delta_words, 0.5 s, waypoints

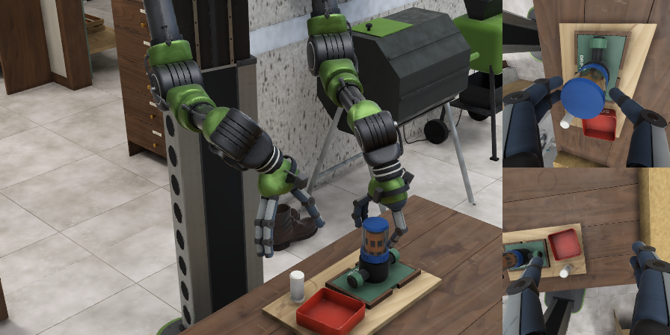R 50 786 1291, 21 95 -23, -74 0 -67, 126, tips 0 -75 146, 12 74 147, -12 74 147. L 243 898 1481, -16 97 19, 64 25 -73, 68, tips 0 43 146, 12 -42 147, -12 -41 147. Base. Camera 1844, -2 44 90, 100 4 0

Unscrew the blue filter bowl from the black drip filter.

R tipaway 0 L near 1 cw 18 close 31t500483499i500515499m500515499 B500500500
